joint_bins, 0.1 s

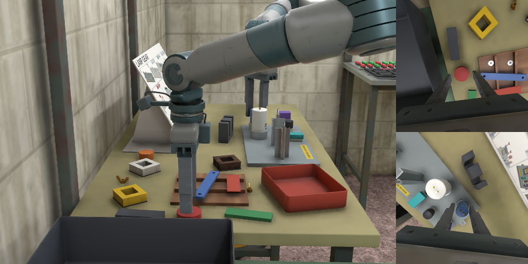R joints 87 50 -99 120 -98 81 -151, 517 -242 64, 0 0 -100, 66 -75 0, 45. L joints 94 42 -113 77 -82 71 -150, 699 358 46, 0 0 -100, -5 -100 0, 66. Torso joints 736. Base. Camera 645 1239 454, 4 -96 -29, -100 -4 0

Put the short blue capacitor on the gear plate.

130 128 129 129 131 130 128 90 126 127 128 127 127 126 128 132 128 128 128 128
